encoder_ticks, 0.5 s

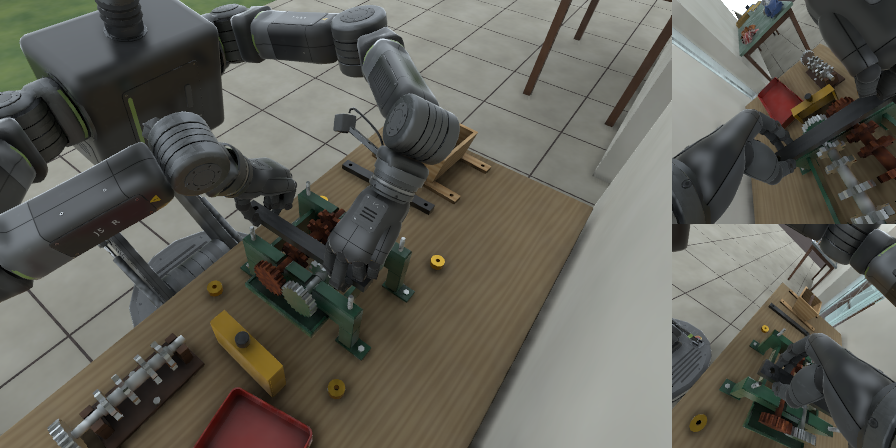R joints 107 42 -78 110 114 -69 -21, 421 -56 960, 0 0 -100, 0 100 0, 18, tips 15 30 124, 24 63 126, 6 63 125, -10 42 56, -22 42 51. L joints 114 8 -96 52 131 -70 -49, 594 -57 960, -1 -1 -100, 0 100 -1, 18, tips 15 -29 124, 24 -61 126, 5 -62 125, -10 -43 56, -22 -41 51. Torso joints 177. Base. Camera 781 -344 1455, -39 53 -76, 78 62 3
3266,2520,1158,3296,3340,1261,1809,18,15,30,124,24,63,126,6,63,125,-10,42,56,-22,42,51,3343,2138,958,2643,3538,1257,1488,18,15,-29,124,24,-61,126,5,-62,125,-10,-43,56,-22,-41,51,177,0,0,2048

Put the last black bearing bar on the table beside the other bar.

3321,2284,1110,3238,3266,1343,1989,3,19,62,111,21,45,119,6,48,118,-11,42,56,-21,42,51,3373,2387,943,2860,3551,1237,1458,3,18,-63,110,20,-43,119,5,-47,118,-11,-43,56,-21,-41,52,176,0,0,2048
